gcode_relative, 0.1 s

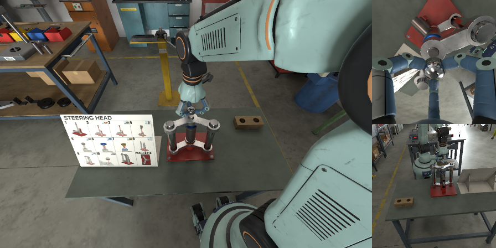R 386 87 327, 0 0 -100, -100 1 0, 30, tips 0 -23 132, 20 11 132, -19 11 132. Base. Camera 44 192 734, 57 -14 -81, -24 -97 0

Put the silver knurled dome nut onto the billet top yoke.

G91 G1 X0.8 Y-0.8 Z-8.6 A0.0 B0.0 C0.0 S14.9
